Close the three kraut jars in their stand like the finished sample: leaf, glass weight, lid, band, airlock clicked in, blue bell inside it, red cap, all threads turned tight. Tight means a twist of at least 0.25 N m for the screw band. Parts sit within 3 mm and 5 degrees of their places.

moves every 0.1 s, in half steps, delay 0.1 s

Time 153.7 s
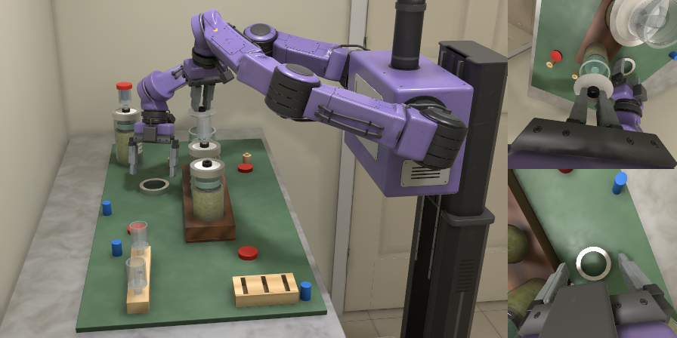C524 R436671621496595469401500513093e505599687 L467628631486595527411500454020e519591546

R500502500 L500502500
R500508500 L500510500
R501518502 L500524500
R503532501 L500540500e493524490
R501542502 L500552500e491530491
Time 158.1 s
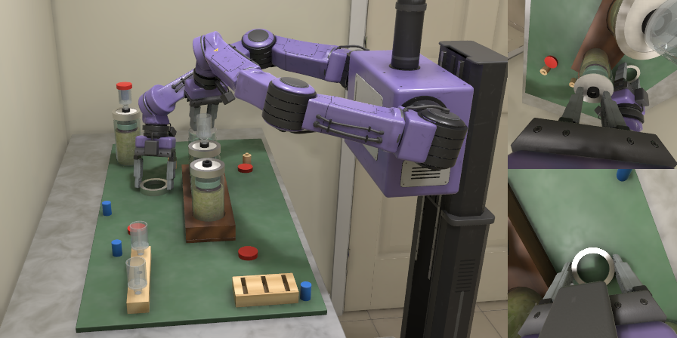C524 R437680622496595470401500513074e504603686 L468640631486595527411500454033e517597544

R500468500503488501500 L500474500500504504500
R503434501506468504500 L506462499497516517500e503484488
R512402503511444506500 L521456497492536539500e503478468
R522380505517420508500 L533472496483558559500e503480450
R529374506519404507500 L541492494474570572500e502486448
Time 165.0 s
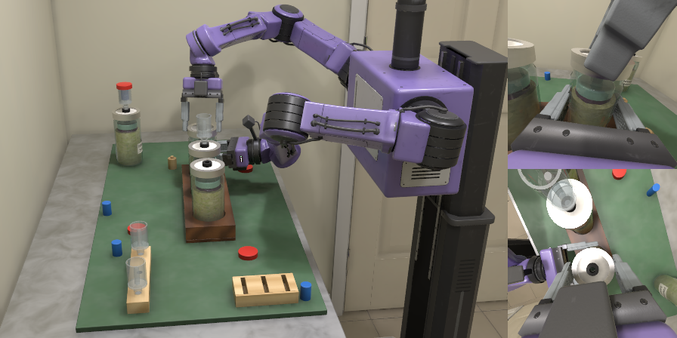C524 R468642627490595471406500533074e524588709 L464658629401510508508500600073e518607554

R495506503500618500500
R495506503500618500500
R497506503500620500500e503448472
R498504505500620500500
R498506505500620500500
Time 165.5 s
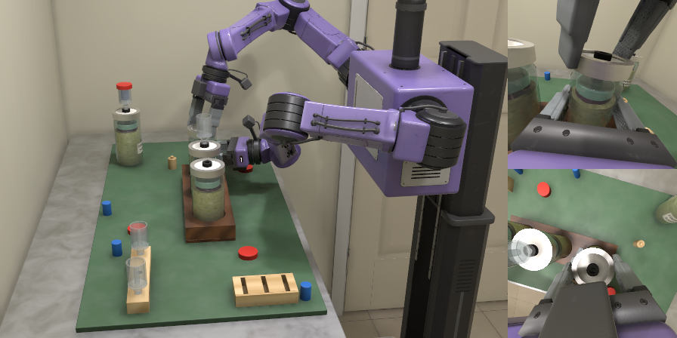C524 R467643628471595491470500595074e526578705 L464658629401510508508500600073e518607554

R501506506500618500500e492430431
R503506505500618500500
R503504505500616500500
R504502505500602500500e497446418
R503500503500580500513
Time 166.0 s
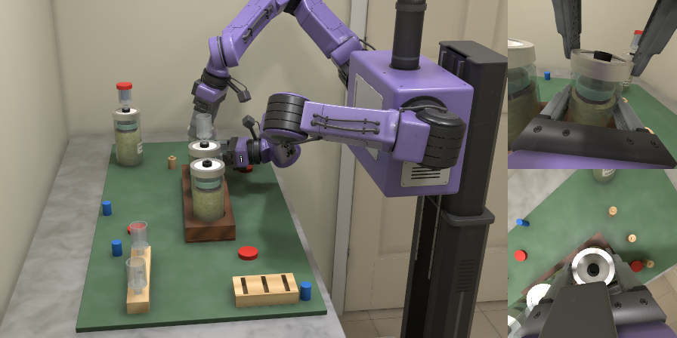C524 R467643630474595517553500585074e525563688 L464658629401510508508500600073e518607554

R503500501500548500500
R503500501500522500500
hold
hold
R500498500495500494500
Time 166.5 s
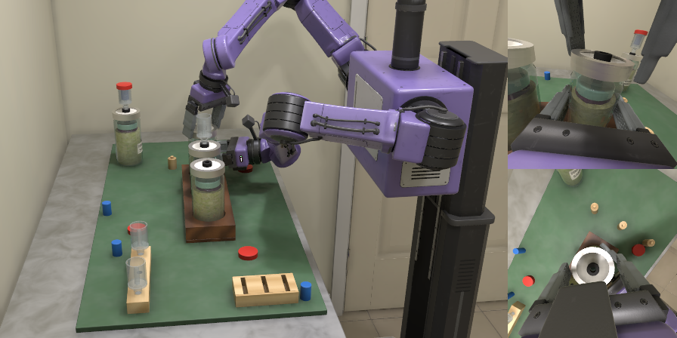C524 R467643630477595520565500576087e525560683 L464659629401510508508500600073e518607554

R501498497487500486500
R503502497477500475500
R506506495472500469500
R506508495473500471500e483538534
R505506496481500478500e486532526
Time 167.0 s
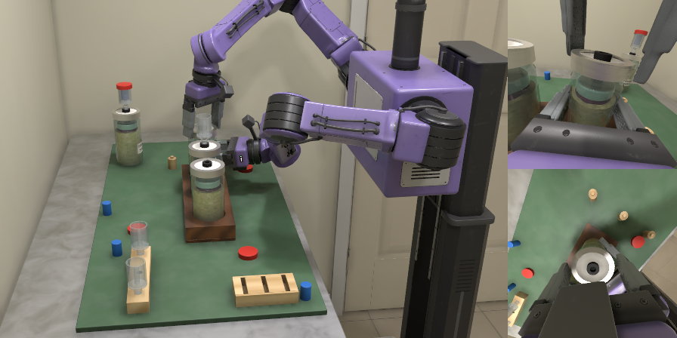C524 R468643629494600505565500576087e523566688 L464659629401510508508500600073e518607554

R503504497488500488500
hold
hold
hold
R500500500500478500500
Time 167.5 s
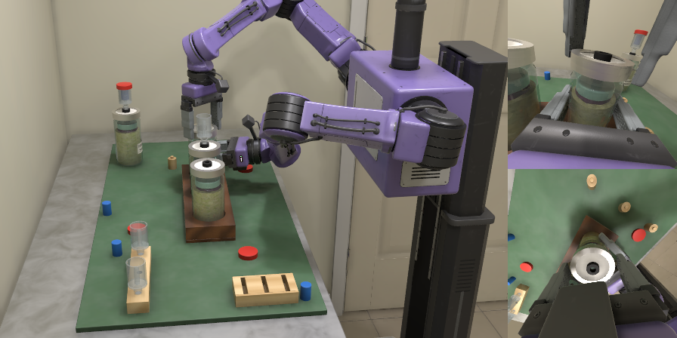C524 R468644629500600500565500576087e522568691 L464659629401510508508500600073e518607554

R500500500502452499500
R500500500502420499500e488528517
R500500500500398500500
R500500500500384500500
R500500500500382500500e487538519
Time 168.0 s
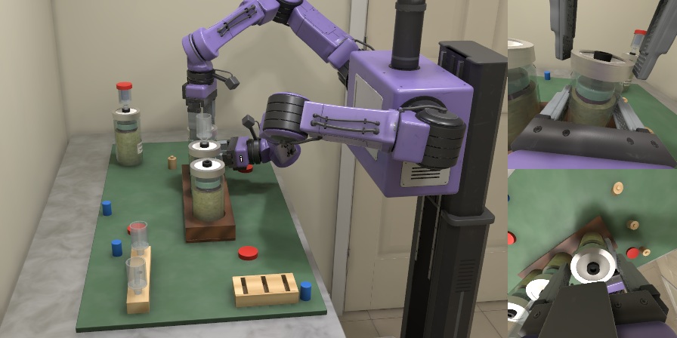C524 R468644629500600500500500600087e519574694 L464659629401510508508500600073e518607554

R500500500500382500500
R500500500500382500500e486540517
R500500500500380500500
R500500500500380500500
R500500500500382500500e490536511
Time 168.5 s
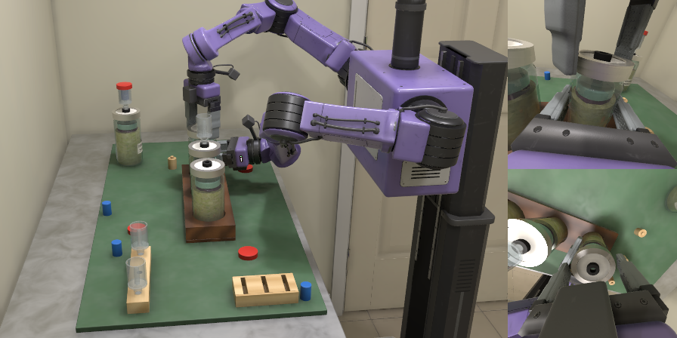C524 R468644629500600500419500558087e516582697 L464659629401510508508500600073e518607554

R500500500500382500500
R500500500500382500500
R500500500500380500500e492532506
R502498499500380500500
R502500499501380502500e492534506
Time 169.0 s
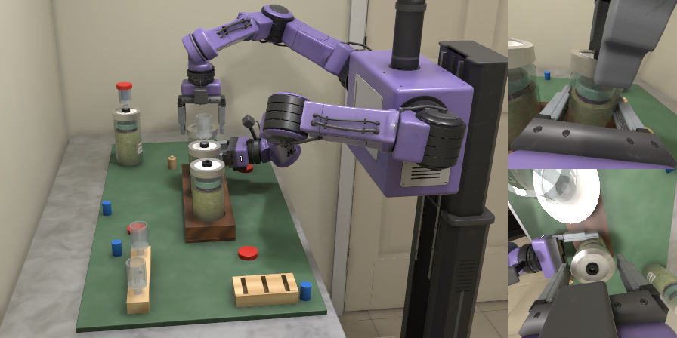C524 R468644629500600500405500468087e514590699 L464659629401510508508500600073e518607554

R500500500501382502500
R500500500500382500500e491536504
R500500500500382500500
R500500500500384500500
R500500500500400500500
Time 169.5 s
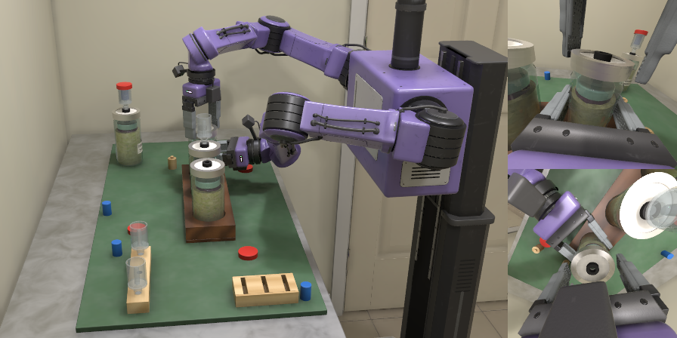C524 R468644629500600500461500408087e513597700 L464659629401510508508500600073e518607554

R499500498500422500500e496520500
R499500498500454500500
hold
R500500500500494500500
R502500499500500500493
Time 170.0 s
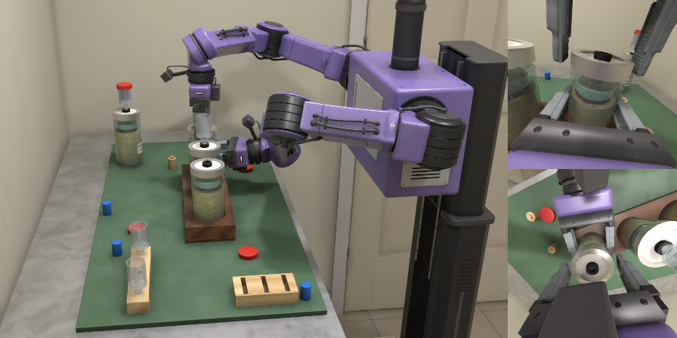C524 R468644629500600500497500400087e512599700 L464659629401510508508500600073e518607554

hold
hold
hold
R500500500500500500460
R500500500500500500460
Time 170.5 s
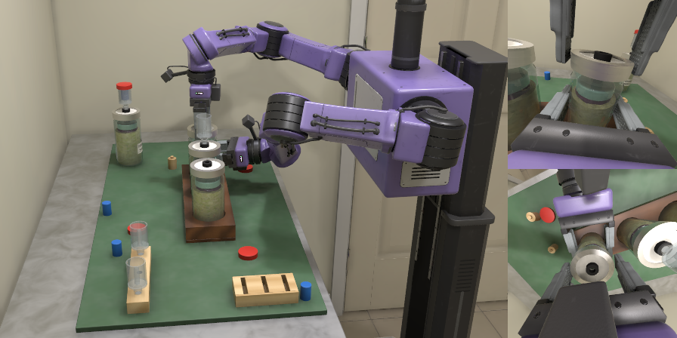C524 R468644629500600500496500400075e512599700 L464659629401510508508500600073e518607554

R500500500500500500490
R500500500500500500490
R500500500500500500490
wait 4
R500500500500522500500
R500500500500550500500
R500500500500582500500e504482500
R500500500500604500500
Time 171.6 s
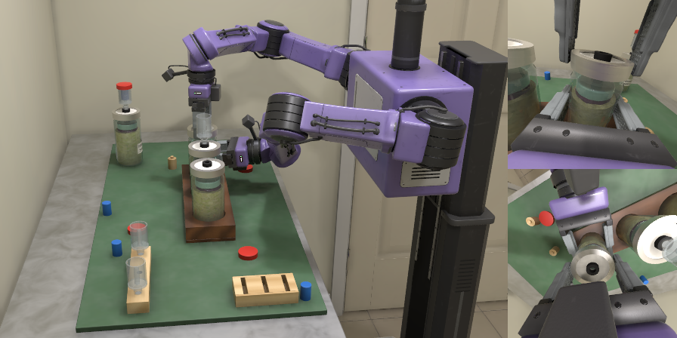C524 R468644629500600500478500403075e513597700 L464659629401510508508500600073e518607554

R500500500500618500500
R500500500500624500500e508468498
R500500500500624500500
R500500500500622500500e507472497
R500500500500622500500
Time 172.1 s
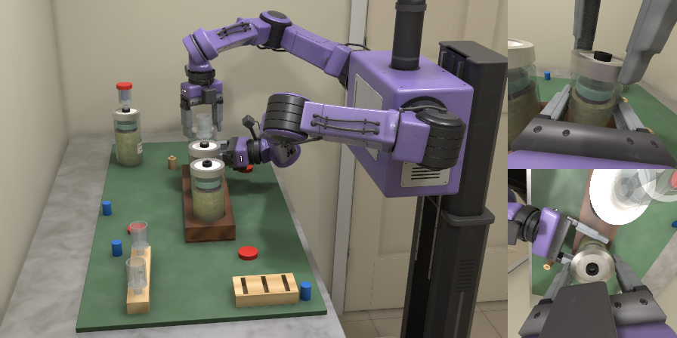C524 R468644629500600500408500460075e514590699 L464659629401510508508501600073e518607555

R502500499500624500500e509470496
R502500499500624500500
R503500501500622500500e510470493
R503500501500622500500
R502500499500622500500e510466489
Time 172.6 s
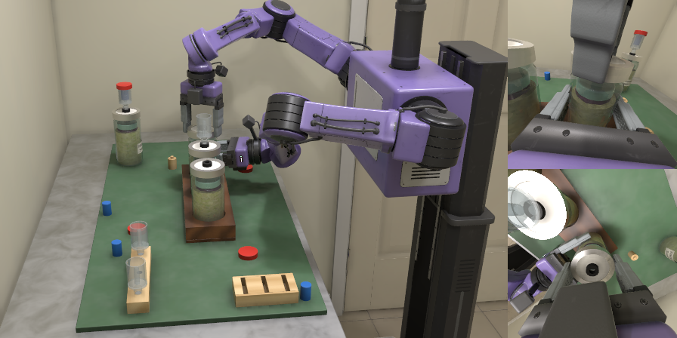C524 R468644629500600500416500554075e516583698 L464658629401510508508501600073e518607555

R502500499499624498500
R502500499499624498500e511464486
R502500499499624498500
R504500498500622500500e512464483
R504500498500622500500
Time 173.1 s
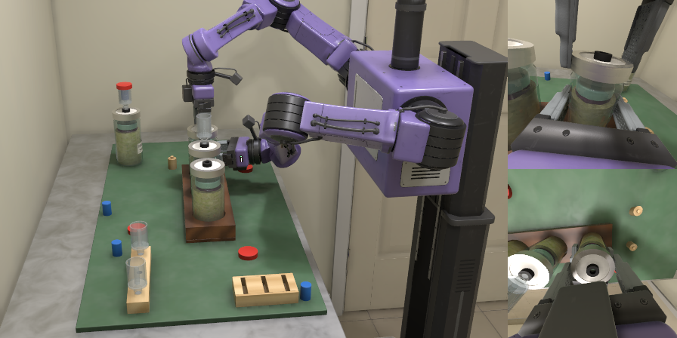C524 R468644629500600500507500600075e519574694 L464658629401510508508500600073e518607555

R504500498500620500500e514464478
R502500499499604498500
R502500499499582498500
R504500498500560500500
R504498498500546500500e507486490
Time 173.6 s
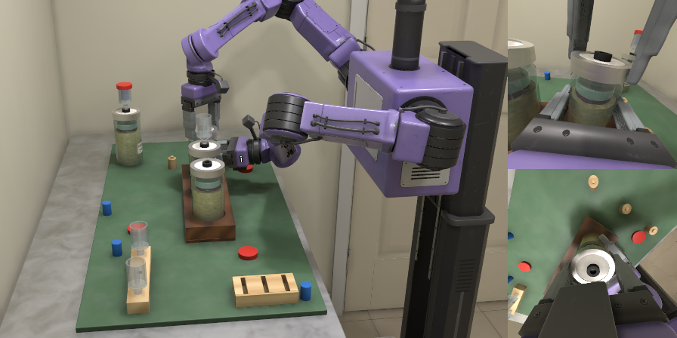C524 R468644629500600500571500571075e522567689 L464659629401510508508500600073e518607554

R501498497500530500500
hold
hold
hold
hold
hold
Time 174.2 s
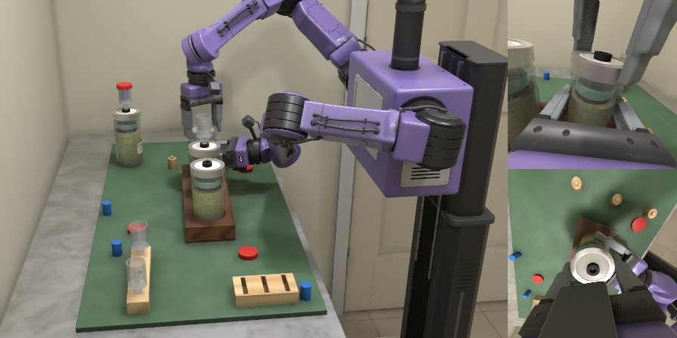C524 R468644629500600500581500559074e522566689 L464659629401510509509500600073e518607554

R502498499
hold
hold
R502498499500522500500
R502498499500538500500
R502498499500536500500
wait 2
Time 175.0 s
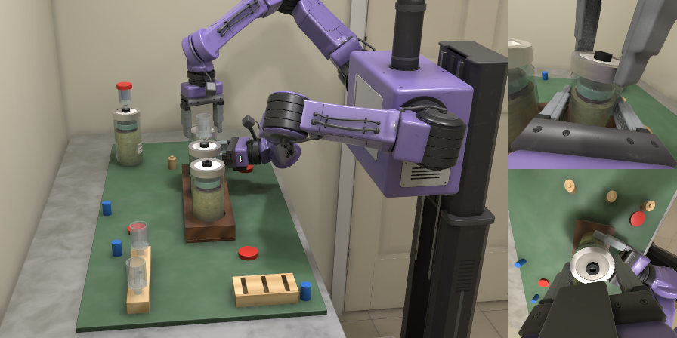C524 R469644629500600500588500547074e523564687 L465659630401510512512500599073e518606554

hold
R500498500500510500518
hold
R500498500500506500500
hold
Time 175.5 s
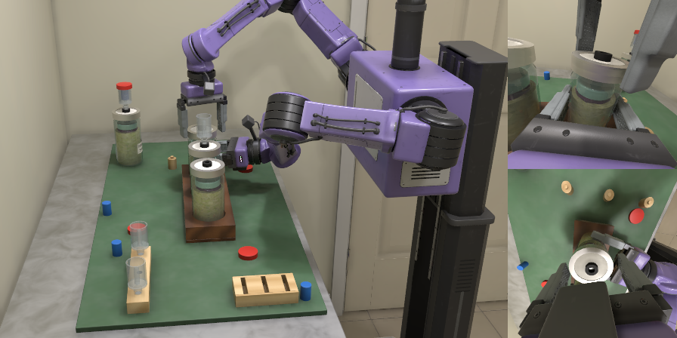C524 R469644629500600500590500544092e524564687 L464659629401510508508500600073e518607554

L500500500500500500521
hold
hold
hold
hold
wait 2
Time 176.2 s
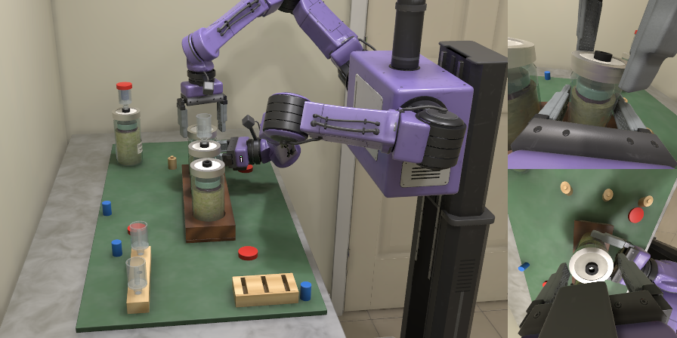C524 R469644629500600500590500543092e524564687 L464659629401510508508500600094e518607554

hold
R500490500
R500472500
R493448494499492503500e508492503 L511498499
R483430486496480506500e504494500 L528496498
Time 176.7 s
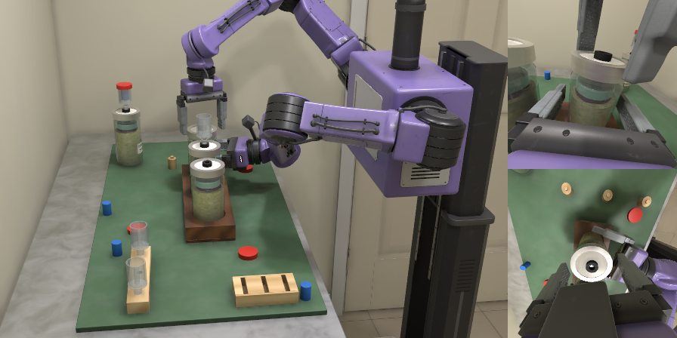C524 R468640629500600500590500544092e525563687 L465659629401510508508500600094e518607554

R459432468493462510500e489504490 L547494496
R430452449493446514500e466518469 L559494495
R405482432493432519500e444536455 L565490492499500498500
R392510424493424523500e433552451 L565482492501500497500
R390532423495416527460e433562451 L565464488503500492500
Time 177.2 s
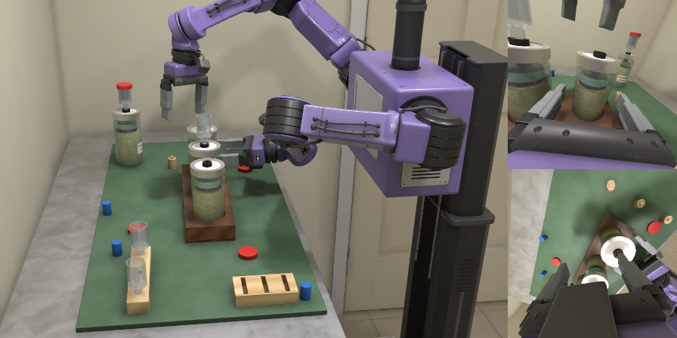C524 R452631617490599492562512577092e517568680 L478656628401511508508500600094e517609552

R392544424497412532460e437570454 L563442480507498486500
R395554425500410538460 L556426459508498479500
R398560426502410539485 L543422432511496475500e493470409
R401568429505414540500 L528430408511496471460e499472388
R405576432508418541500 L511444391512494468460e508472371
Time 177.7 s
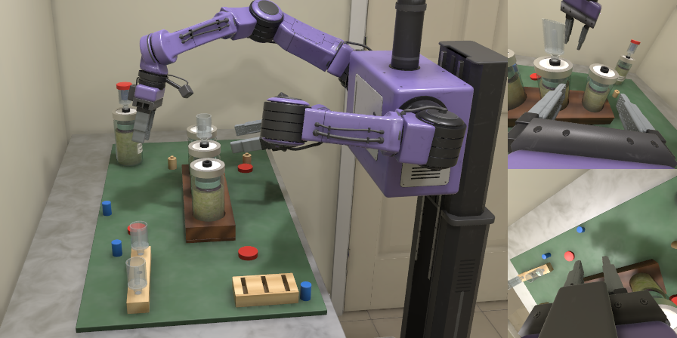C524 R429643600475595480494519598037e504585668 L489642617404527508506492599076e516604536

R411584436510424541500 L498456382513494465476e522476358
R420594442510430541500 L492468378513492465500e535486347
R437592454510442535500 L484476375514490463500e550498347
R458580471508458527500 L480484375513490461500e564506353
R478556486506474517500 L475488375512488459500e576508364
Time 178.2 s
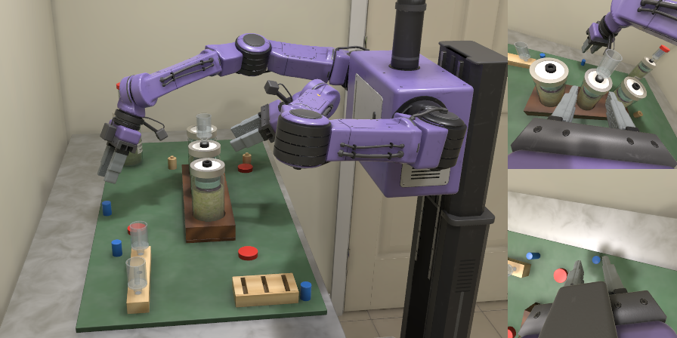C524 R412664588462588471442502581037e499603656 L487634587417555507495481598052e525601503

R490528493502488510500 L473492376512488459500e583510380
R497508499 L470496377512486459500e583516398
L468502378512486459500
L465506377509484458500
L462508379508484459500
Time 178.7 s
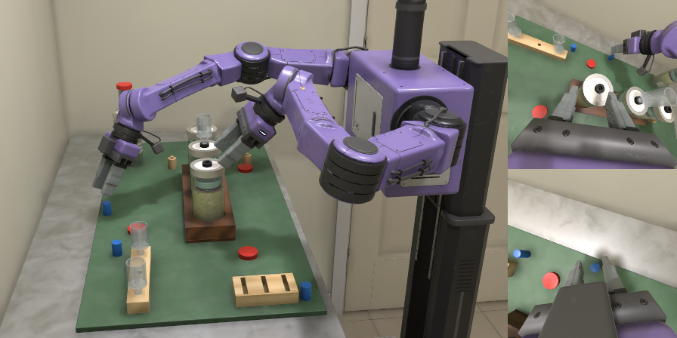C524 R411666588460587470439500579037e498605656 L481634561435576505480476595052e544604480

R500500500 L461508382508484459500e548504465
L459510382506482460500e531510477
L457514383506482460500
L455518384505482463500
L452522386503482463500
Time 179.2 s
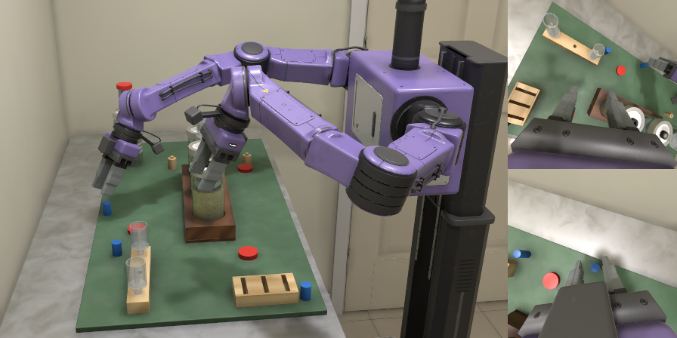C524 R411666588460587470439500579037e498605656 L470638531465594503458481589052e551605475

L449522389502482466500
L446526393500484467500e468502521
L441530395499484470500e457506531
L435538402497486470500e443508544
L428544410496486473500
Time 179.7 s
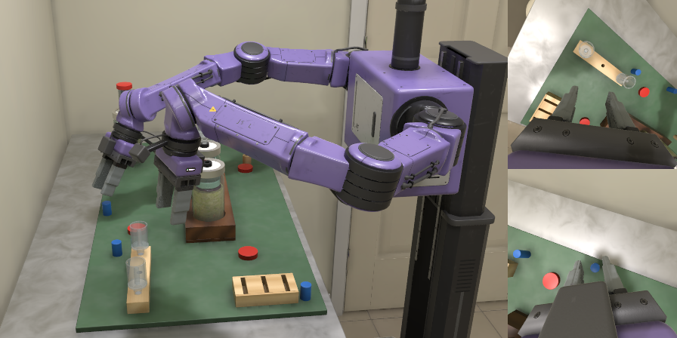C524 R411666588460587470439500579037e498605656 L457644507490599502444493583052e543605480

L432546430496488478500
L443544454497490484500
L460532476
L481516491497498497500
hold
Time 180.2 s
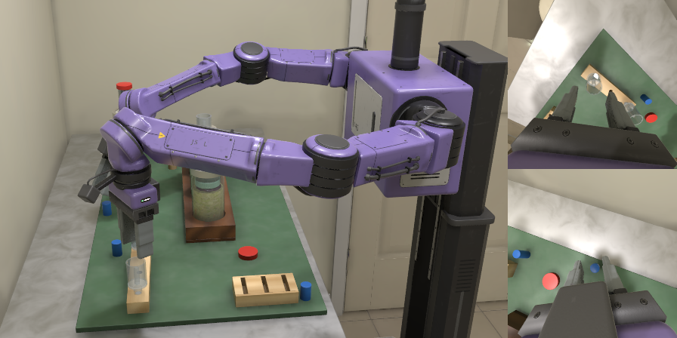C524 R411666588460587470439500579037e498605656 L447652499501600500440500580052e531607493

L500500500
hold
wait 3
R501500502
hold
hold
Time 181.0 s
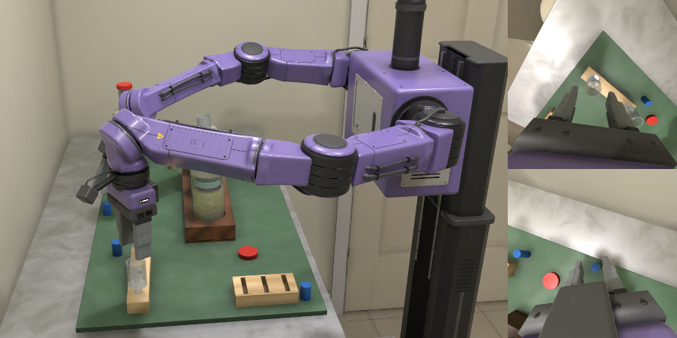C524 R411666588460587470439500579037e498605656 L447652499500600500440500580052e531607493

R498500501
hold
hold
L498508501
L499518503
L499532503
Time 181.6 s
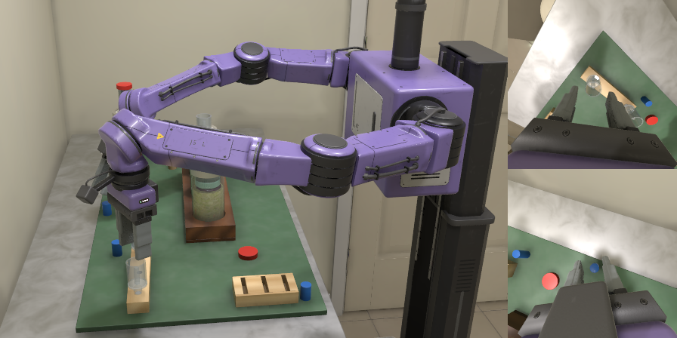C524 R411666588460587470439500579037e498605656 L447653499500600500440500580052e530607493

L499542503
L500550500
L500550500e503526497
Re500500500 L500542500e501524497
L500530500
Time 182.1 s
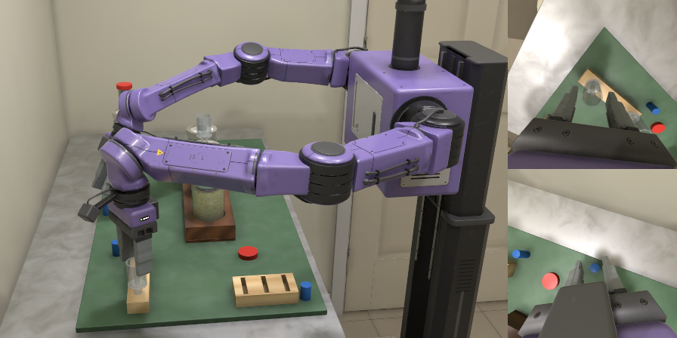C524 R411666588460587470439500579037e498606656 L447663499500600500440500580052e531612492

hold
hold
hold
L500500500500500500460
L500500500500500500460
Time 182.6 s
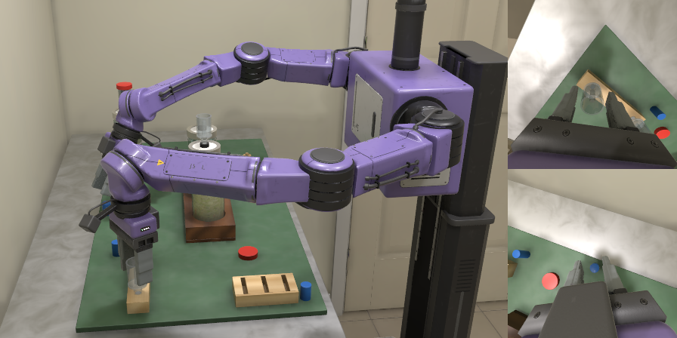C524 R411666588460587470439500579037e498605656 L447666499500600500440500580037e531613492

L500500500500500500462
hold
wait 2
L501482502
L502464504
L508448516
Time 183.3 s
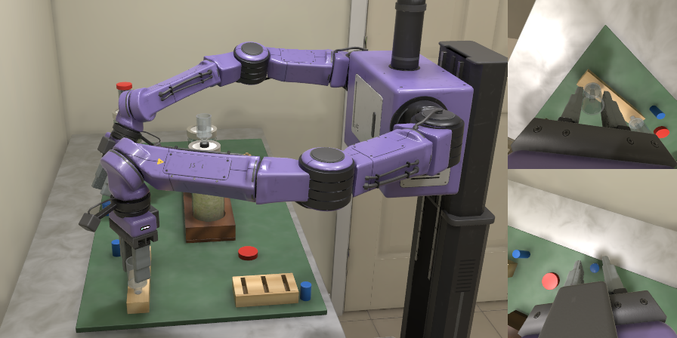C524 R411666588460587470439500579037e498605656 L447663499500600499440500580035e531611492

L514440535
L524434562
L531430582e508470494
L537430595e507468497
L541430598e504470500
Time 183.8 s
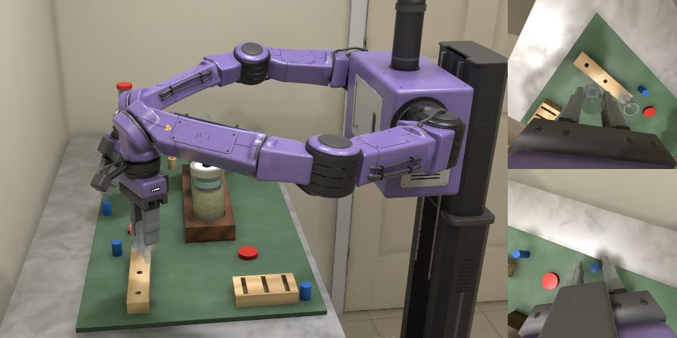C524 R411666588460587470439500579037e498606656 L452648513499600499440500580035e533605490

L542430600
L541434602
L542436604
L541438607
L542440606e489456534
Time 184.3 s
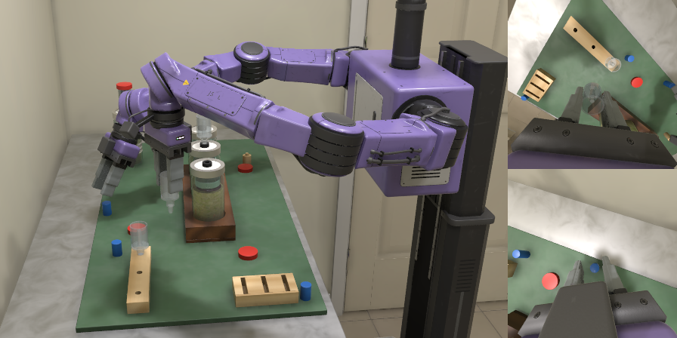C524 R411666588460587470439500579037e498605656 L461633536500600499440500580035e532595494

L542442606502500499500e489456538
L542444606e487456543
L542448606e490456544
L542458604e487462548
L537470595e487470548
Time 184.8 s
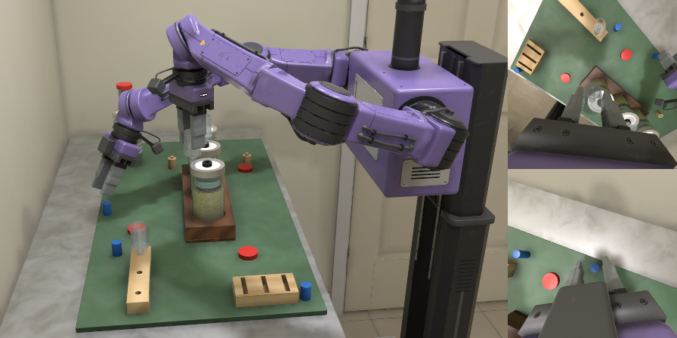C524 R411666588460587470439500579037e498605656 L472620563500600500439500580035e529585503

L530490574
L521508550
L510512526
L503508512
hold
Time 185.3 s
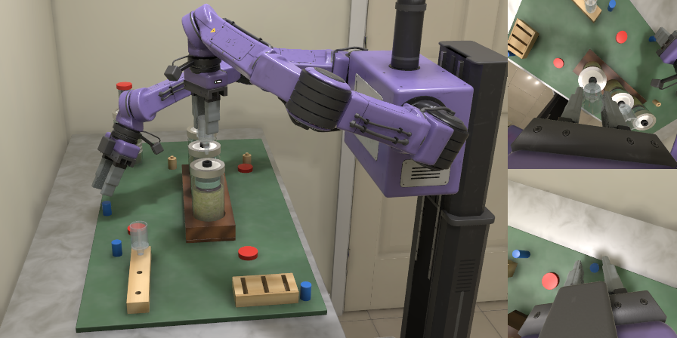C524 R411666588460587470439500579037e498605656 L475621572500600500440500580035e528583508

hold
hold
L502500499
hold
L500502500
R503506501 L500510500
